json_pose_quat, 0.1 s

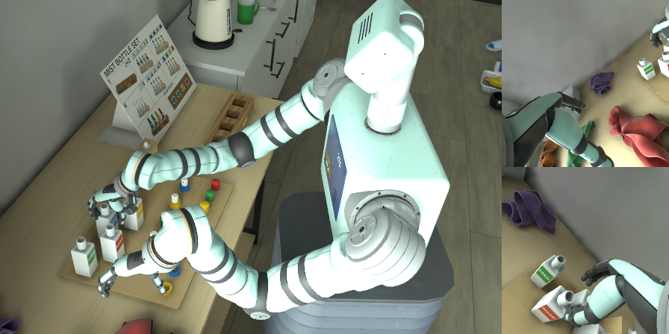R 570 -100 951, 0 0 -100, 96 -29 0, 52, tips 13 7 105, 20 72 106, 5 72 105. L 455 215 1103, 0 0 -100, -100 0 0, 81, tips 13 10 103, 18 -89 104, 3 -89 105. Base. Camera 318 801 1926, -7 -75 -66, -100 2 7
{"right": {"position": [0.570, -0.100, 0.951], "rotation": [0.001, 0.803, 0.597, 0.000], "gripper": 0.052, "thumb": [0.013, 0.007, 0.105], "index": [0.020, 0.072, 0.106], "middle": [0.005, 0.072, 0.105]}, "left": {"position": [0.455, 0.215, 1.103], "rotation": [0.001, 0.707, -0.707, -0.001], "gripper": 0.081, "thumb": [0.013, 0.010, 0.103], "index": [0.018, -0.089, 0.104], "middle": [0.003, -0.089, 0.105]}, "base": [0.000, 0.000, 0.000]}

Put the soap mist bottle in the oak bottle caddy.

{"right": {"position": [0.569, -0.098, 0.942], "thumb": [0.013, 0.007, 0.104]}}
